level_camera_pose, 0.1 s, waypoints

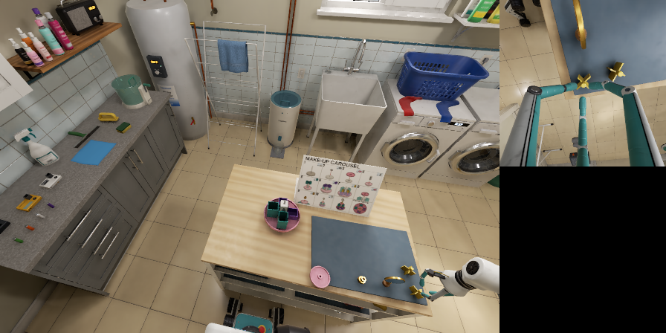R 731 1016 149, 0 100 -1, 79 0 62, 28, tips 0 -20 200, 18 10 199, -17 10 199. Base. Camera 1110, -1 78 63, 100 1 0
R683754287500600499579500562028t500500500i500500500m500500500 B500500500

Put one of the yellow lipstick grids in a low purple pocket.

R682760288500600499579500562027
